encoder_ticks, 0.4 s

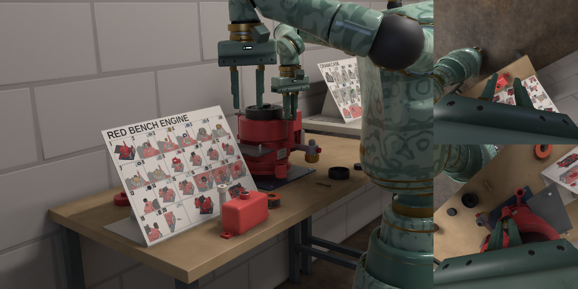R joints 112 44 -103 135 123 -97 1, 342 -153 979, 0 0 -100, 88 47 0, 13. L joints 111 66 -81 96 152 -140 1, 468 399 1111, 1 -1 -100, 100 10 0, 34. Torso joints 304. Base. Camera 458 1359 1263, 8 -97 -24, -100 -7 -5
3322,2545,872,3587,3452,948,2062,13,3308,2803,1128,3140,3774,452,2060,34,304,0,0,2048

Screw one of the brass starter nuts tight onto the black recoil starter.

3329,2545,873,3587,3460,947,2067,28,3308,2804,1128,3140,3774,452,2059,34,304,0,0,2048
